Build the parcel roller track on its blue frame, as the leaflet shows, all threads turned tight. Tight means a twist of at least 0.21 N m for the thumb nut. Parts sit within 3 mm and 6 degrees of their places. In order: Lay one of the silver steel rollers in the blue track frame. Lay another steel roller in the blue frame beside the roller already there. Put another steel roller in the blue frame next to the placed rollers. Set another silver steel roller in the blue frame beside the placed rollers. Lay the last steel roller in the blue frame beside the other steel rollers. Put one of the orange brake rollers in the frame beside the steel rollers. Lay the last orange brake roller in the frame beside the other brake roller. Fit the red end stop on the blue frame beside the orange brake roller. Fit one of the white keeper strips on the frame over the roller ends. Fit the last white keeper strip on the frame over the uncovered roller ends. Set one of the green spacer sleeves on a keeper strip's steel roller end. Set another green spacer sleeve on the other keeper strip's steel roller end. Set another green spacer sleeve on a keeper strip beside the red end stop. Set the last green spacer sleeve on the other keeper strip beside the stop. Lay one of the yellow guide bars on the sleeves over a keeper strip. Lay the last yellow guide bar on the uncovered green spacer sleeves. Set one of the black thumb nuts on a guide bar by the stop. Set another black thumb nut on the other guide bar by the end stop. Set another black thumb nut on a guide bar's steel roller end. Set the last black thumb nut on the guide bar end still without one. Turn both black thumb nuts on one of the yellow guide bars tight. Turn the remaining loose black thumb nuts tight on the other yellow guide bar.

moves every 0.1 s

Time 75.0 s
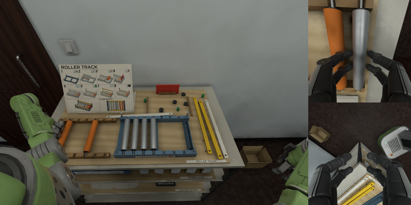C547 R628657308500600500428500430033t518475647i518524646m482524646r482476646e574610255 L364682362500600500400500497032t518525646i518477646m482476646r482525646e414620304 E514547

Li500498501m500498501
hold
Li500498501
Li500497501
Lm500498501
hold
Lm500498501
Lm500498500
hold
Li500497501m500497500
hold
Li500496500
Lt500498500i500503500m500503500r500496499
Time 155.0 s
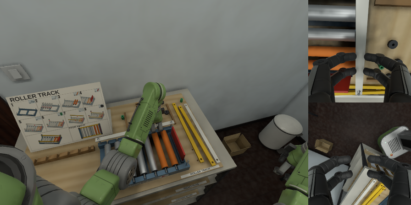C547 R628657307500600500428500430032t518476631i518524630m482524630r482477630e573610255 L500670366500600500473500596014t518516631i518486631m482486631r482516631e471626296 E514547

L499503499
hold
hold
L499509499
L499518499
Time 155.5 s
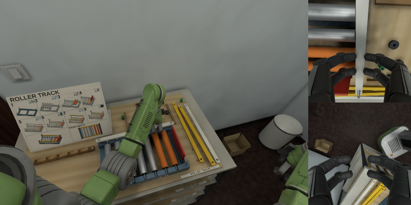C547 R628657307500600500428500430032t518476631i518524630m482524630r482477630e573610255 L500672366500600500473500596014t518516631i518486631m482486631r482516631e471627296 E514547

L499520499
L499517499
L499510499
hold
hold
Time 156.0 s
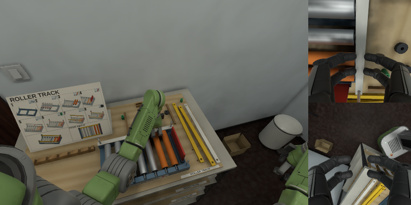C547 R628657307500600500428500430032t518476631i518524630m482524630r482477630e573610255 L500680366500600500473500596014t518516631i518486631m482486631r482516631e471630295 E514547

hold
hold
Lt500497498i500506497m500506498r500493497
Lt500501500i500501500m500501500r500499500
Li500499500m500499500r500501500
Lt500502500i500498500m500498500r500502500
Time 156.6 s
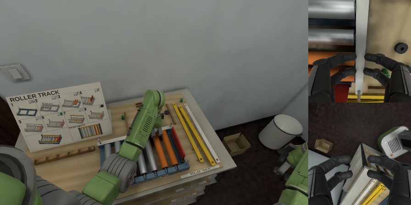C547 R628657307500600500428500430032t518476631i518524630m482524630r482477630e573610255 L500680366500600500473500596015t518517631i518486631m482486631r482516631e470630295 E514547

Lt500503500i500497500m500497500r500503500
Lt500504500i500496500m500496500r500504500
Lt500507500i500491500m500492500r500507500
Lt500505500i500491500
hold
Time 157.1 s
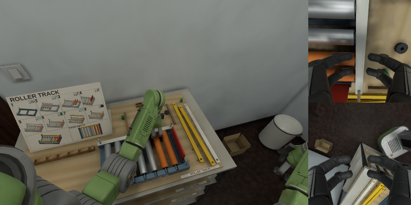C547 R628657307500600500428500430032t518476631i518524630m482524630r482477630e573610255 L500680366500600500473500596031t518524631i518477631m482478631r482523631e471630295 E514547

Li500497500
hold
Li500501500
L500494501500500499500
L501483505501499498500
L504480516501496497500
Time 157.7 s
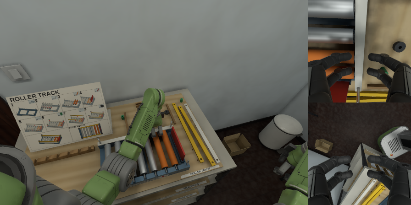C547 R628657307500600500428500430032t518476631i518524630m482524630r482477630e573610255 L500677367501600501472500596032t518524631i518476631m482476631r482524631e471629296 E514547

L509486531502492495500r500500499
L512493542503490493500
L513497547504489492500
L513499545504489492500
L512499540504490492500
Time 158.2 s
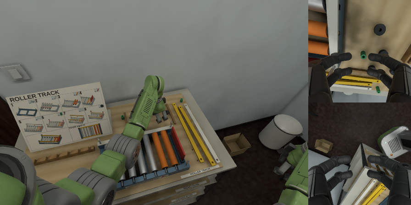C547 R628657307500600500428500430032t518476631i518524630m482524630r482477630e573610255 L507673387511599506457500590032t518524631i518476631m482476631r482524630e474621311 E514547

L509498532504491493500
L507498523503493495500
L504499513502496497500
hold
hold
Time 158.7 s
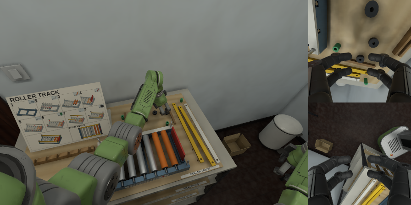C547 R628657307500600500428500430032t518476631i518524630m482524630r482477630e573610255 L511673399518598510448500585032t518524631i518476631m482476631r482524630e475616319 E514547

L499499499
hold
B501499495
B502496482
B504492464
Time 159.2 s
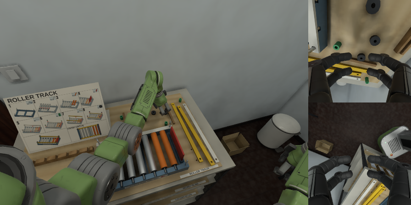C547 R628656307500600500428500430032t518476631i518524630m482524630r482477630e574610255 L511673399518598511448500585032t518524631i518476631m482476631r482524630e476616318 E514547

B506489449
B507486440
B507486438
B507487444
B505491456
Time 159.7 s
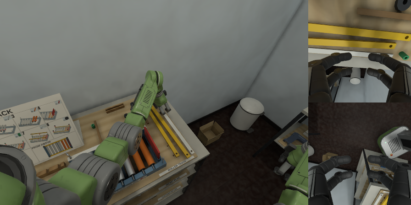C547 R627657307499600500428499430032t518476631i518524630m482524630r482477630e572610254 L510673398517598511448500585032t518524631i518476631m482476631r482524630e474616318 E514547

B503494474
hold
hold
hold
hold
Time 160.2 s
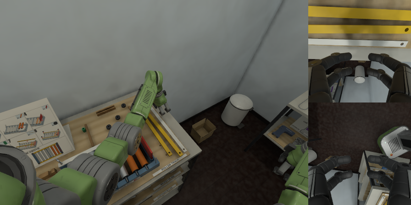C547 R627656307500600500428500430032t518476631i518524630m482524630r482477630e574610255 L511673399518598511448500585032t518524631i518476631m482476631r482524630e475616319 E514547

hold
hold
hold
hold
hold
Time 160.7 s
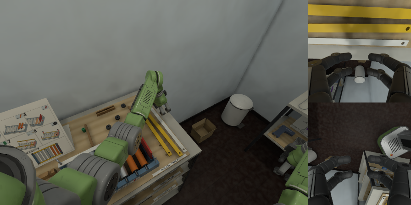C547 R627657307499600500428499430032t518476631i518524630m482524630r482477630e573610255 L510673399518598511448500585032t518524631i518476631m482476631r482524630e474616318 E514547

hold
L495504502t500502500i500497500m500498499r500502500
L493509505t500507500i500492500m500492499r500507500
L493510505t500511505i500487507m500487507r500513507
L494508504t500513511i500483514m500483514r500516514
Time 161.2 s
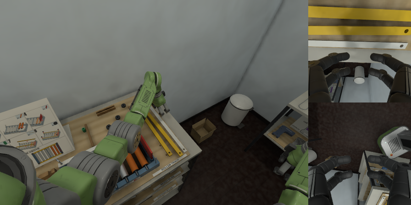C547 R628657307500600500428500430032t518476631i518524630m482524630r482477630e573610255 L509675400518598511448500585041t518529631i518472631m482472631r482528631e474616320 E514547

L496504501t500516515i500484514m500484514r500516514
Lt500516510i500482509m500482509r500518509
Lt500517505i500483504m500483504r500517504
Lt500519501i500482501m500482501r500518501
L499499499t500520500i500482500m500482500r500518500
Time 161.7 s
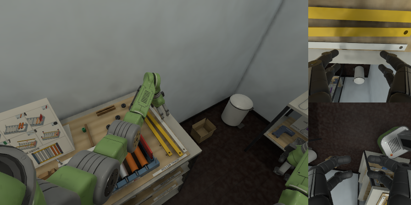C547 R628657307500600500428500430032t518476631i518524630m482524630r482477630e573610255 L508677401518598511448500585100t518557647i518441647m482442647r482558647e474616320 E514547

Lt500514500i500485499m500484499r500516499
Lt500509500r500510500
Lt500505500m500496500
Li500499500
hold
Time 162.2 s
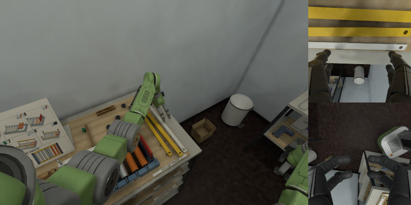C547 R628657307500600500428500430032t518476631i518524630m482524630r482477630e573610255 L508677401518598511448500585126t518574647i518426646m482426646r482574647e474616320 E514547

hold
hold
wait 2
L500506499
L501512499
L501514499500499500500
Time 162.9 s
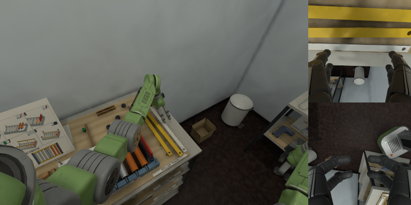C547 R628657307500600500428500430032t518476631i518524630m482524630r482477630e573610255 L508680401518598511448500585126t518574647i518426646m482426647r482574647e474616320 E514547

L501512499
L500510498
L500506498
L499502499
hold
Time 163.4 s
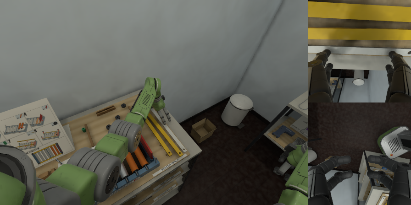C547 R628657307500600500428500430032t518476631i518524630m482524630r482477630e573610255 L509684401518598511447500585126t518574647i518426646m482426647r482574647e475616320 E514547

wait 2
L499500499
L499501499
L499502499
L499502498
L499503498
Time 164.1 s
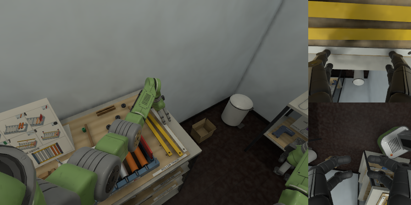C547 R628657307500600500428500430032t518476631i518524630m482524630r482477630e573610255 L509685402518598511447500585126t518575647i518426646m482426647r482574647e475616321 E514547

Lt501499500
hold
hold
L501503494
L505503487i500501501
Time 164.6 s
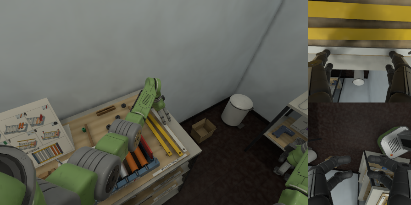C547 R628657307500600500428500430032t518476631i518524630m482524630r482477630e573610255 L509685401518598511447500585126t519575646i518425646m482426647r482574647e475616321 E514547

L509503480
L511503478
L512503477t500498501
L512503477
L511503478
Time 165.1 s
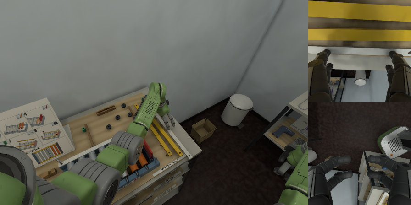C547 R628657307500600500428500430032t518476631i518524630m482524630r482477630e573610255 L515685392518598511447500585126t519575646i518426647m482426647r482574647e476623312 E514547

L511503478
L511503478
L512503477500501500500i500502500
L512503478
L512503478
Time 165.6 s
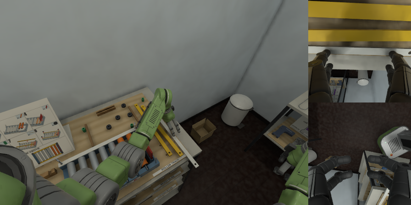C547 R628657307500600500428500430032t518476631i518524630m482524630r482477630e573610255 L521685381518598511448500585126t519575646i518426646m482426647r482574647e477629305 E514547

L511503478t499497501
L511503477
L511503478
L511503478
L511503478
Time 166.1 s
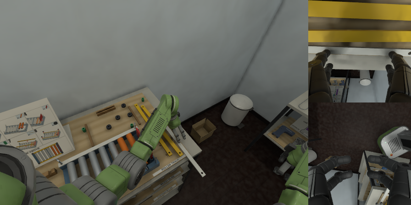C547 R628657307500600500428500430032t518476631i518524630m482524630r482477630e573610255 L527685372518598511448500585126t518574647i518426646m482426647r482574647e478632297 E514547

L512503477
L511503478t501497501i500501502
L510503479
L509503482
L507503485t501498500i500502501
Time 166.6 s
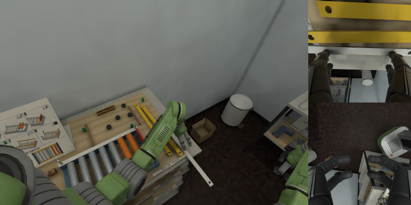C547 R628657308500600500428500430032t518476631i518524630m482524630r482477630e573610255 L534685361518598511448500585126t518573647i518425647m482426647r482574647e479635292 E514547

L504503489i500502500
hold
Li500502500
L499503498
hold
L499497499t500498501
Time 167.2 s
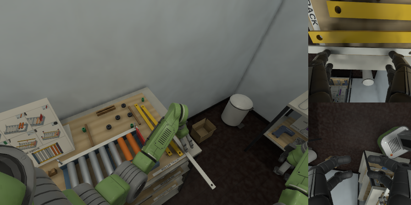C547 R628657308500600500428500430032t518476631i518524630m482524630r482477630e573610255 L535685359518598511448500585126t519574646i518426647m482426647r482574647e479635290 E514547

L499493499
L499489499t500500501
L499488498t500502500i500499500
L499490499
hold
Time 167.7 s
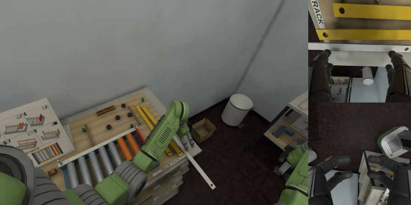C547 R627657307500600500428500430032t518476631i518524630m482524630r482477630e573610255 L535681358518598511448500585126t519573647i518427647m482426647r482574647e479635290 E514547

hold
hold
hold
R489503509500501500500 L486492499499496500500t500497500i500503500m500503500r500497500
R478506520500502500500 L471484499499492501500t500492500i500508500m500509500r500491500
R467509529500503500500 L459477499499489501500t500489500i500511500m500512500r500489500
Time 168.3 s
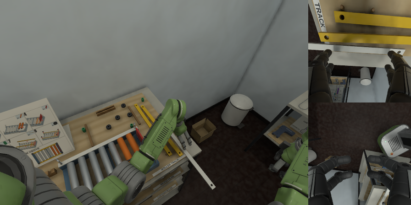C547 R623658312499600500427499431032t518476631i518524630m482524630r482477630e572611256 L529677358516598511443500582124t519570647i518430647m482430647r482570647e476635290 E514547

R461511533500503500500 L452474499498486502500t500490499i500510499m500511499r500490499
R457514533500504500500 L449472500498485502500t500492499i500510499m500511499r500490499
R456514530501504500500 L449472500498485502500t500494500i500510500m500511500r500489500
R454514526501504500500 L449474500497485503500t500495500i500511500m500512500r500488500
R451514521501504500500 L448476499497485503500t500494500i500512500m500513498r500488500
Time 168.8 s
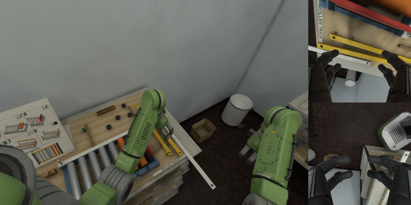C547 R602666328500600499423499436032t518476631i518524630m482524630r482477630e566617261 L504664358511599512424501565094t519557647i518447647m482448647r482553647e468633287 E514547

R449514516501504500500 L446483499497484502500t500493500i500511497m500512494r500488496
R448515512501504500500 L444490500497483502500t500492500i500511492m500513488r500488491
R447515507501504500500 L442495500497483502500t500491500i500513486m500513486r500487485
R447514503500504501500 L442496500497483501500t500491497i500512487m500511490r500489488
R447514497500504501500 L442496500497483501500t500491492i500511491m500510495r500490492
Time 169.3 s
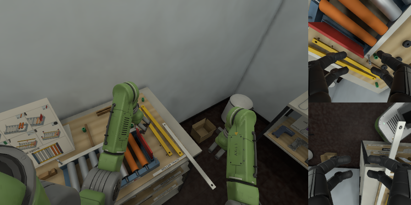C547 R575674334500600500418500442032t518476631i518524630m482524630r482477630e557624260 L475658359506599509408502539061t519544646i518467634m482469632r482532633e460629284 E514547

R448513494500504501500 L443496500496483502500t500491489i500509497m500503499r500495498
R451513490500503500500 L444497499496483502500t500488487i500503499m500504500r500497499
R456511489500503500500 L444496499497484501500t500490491i500503500r500496500
R466509490 L443496499497484501500t500492495
R477506493500501501500 L444496500497483502500t500494499i500502500
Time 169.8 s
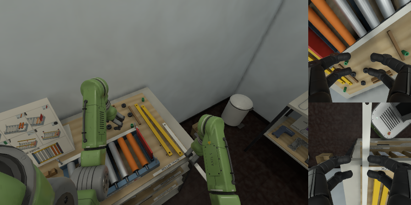C547 R552680331501600500415501447032t518476631i518524630m482524630r482477630e551629254 L448657359503600505401503513038t519529631i518474631m482475631r482526631e452625286 E514547

R488502496 L447496500497484502500t500504504i500504499m500504499r500497499
L453496500498486502500t500498500i500501500m500501500r500499500
L464496499498489501500r500501500
L475497499499492501500r500501500
R501500499 L487498499m500499500
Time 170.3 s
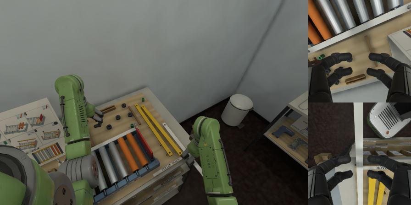C547 R548681329501600500415500448032t518476631i518524630m482524630r482477630e550630253 L423655359501600500401501487032t519525631i518477631m482477631r482524630e444620290 E514547

hold
L501499498500500501500
hold
hold
hold
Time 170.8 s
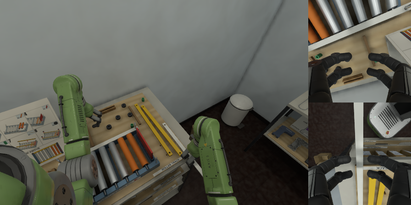C547 R548681330500600499415500448032t518476631i518524630m482524630r482477630e550630253 L422655359500600500401500486032t519524631i518477631m482476631r482524630e444620291 E514547

R501499499 L501499499
R502500499 L502499499
R502500499
hold
hold
R501508498501500501500
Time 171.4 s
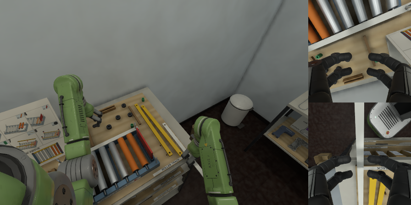C547 R548681330500600499415500448032t518476631i518524630m482524630r482477630e550630253 L422655359500600500401500486032t519524631i518477631m482476631r482524630e444620291 E514547

R501517497502500501500
R501520497
R501517498
R501515498
R501512498
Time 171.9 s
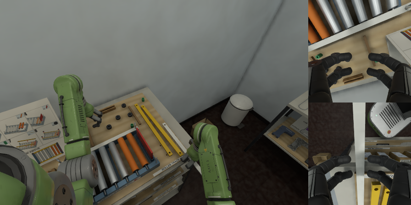C547 R548690329499600501415500448032t518476631i518524630m482524630r482477630e551634251 L422655359500600500401500486032t519524631i518477631m482476631r482524630e444620291 E514547

R501506499
hold
R500500499
hold
Rt500503500i500498500m500498500r500502500
Rt500505500i500495500m500495500r500505500
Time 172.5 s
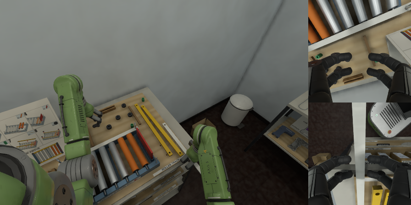C547 R549692329500600501415500448030t518477631i518523630m482523630r482477630e551634251 L422655359500600500401500486032t519524631i518477631m482476631r482524630e444620291 E514547

Rt500505500
Ri500495500m500495500r500505500
Rt500502500i500495500m500495500r500505500
Rt500502500i500495500
Rt500503500i500495500m500495500r500505500
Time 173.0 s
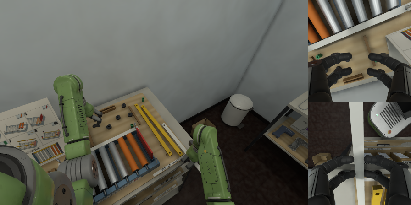C547 R548692329500600501415500448018t518482631i518516631m482517631r482483631e551634251 L422655359500600500401500486032t519524631i518477631m482476631r482524630e444620291 E514547

Rt500504500i500501500m500501500r500499500
Rt500501498i500497498m500497498r500504498
Rt500503497i500493496m500492496r500508496
Rt500504496i500488494m500488494r500511494
Ri500490495m500490495r500510495
hold
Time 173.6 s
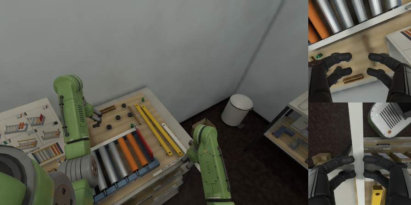C547 R548692329500600501415500448015t518483630i518514629m482515630r482484630e551634251 L422655359500600500401500486032t519524631i518477631m482476631r482524630e444620291 E514547

Rt500505498i500492496m500491496
hold
R501497499
R501488499
R500477499
R500463499
R500453499
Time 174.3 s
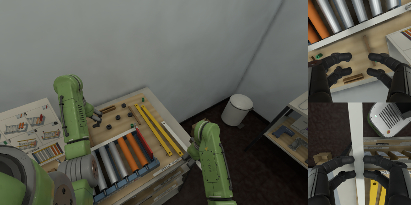C547 R548683329500600501415500447015t518483630i518514629m482515630r482484630e551631252 L422655359500600500401500486032t519524631i518477631m482476631r482524630e444620290 E514547

R501451499
R501456499
R501467499
R500477499
R500488499
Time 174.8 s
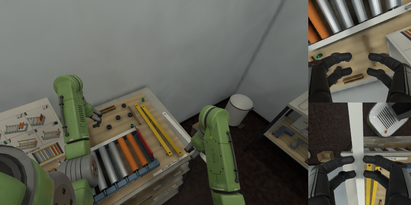C547 R549663329500600501415500448015t518483630i518514629m482515630r482484630e551622254 L422655359500600500401500486032t519524631i518477631m482476631r482524630e444620291 E514547

hold
hold
B499500501
B495503510
B486507527
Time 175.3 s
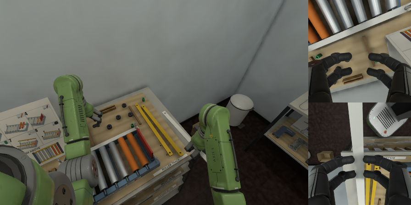C547 R548662329499600501415500448015t518483630i518514629m482515630r482484630e550622254 L422655359500600500401500486032t519524631i518477631m482476631r482524630e443620290 E514547

R499498497 B477512546
B470515558
B468516562
B469515559
B475512549
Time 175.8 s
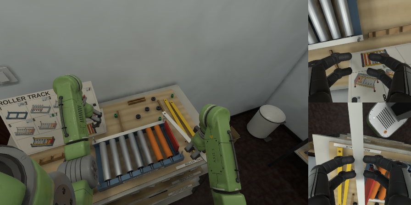C547 R549662328500600501415501448015t518483630i518514629m482515630r482484630e550622254 L422655359501600500401501486032t519524631i518477631m482476631r482524630e443620288 E514547

B484508533
hold
hold
R504502503500500501500
hold
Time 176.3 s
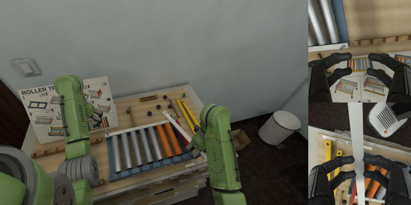C547 R549662329499600501415500448015t518483630i518514629m482515630r482484630e550622254 L422655359500600500401500486032t519524631i518477631m482476631r482524630e444620290 E514547

hold
hold
hold
hold
hold
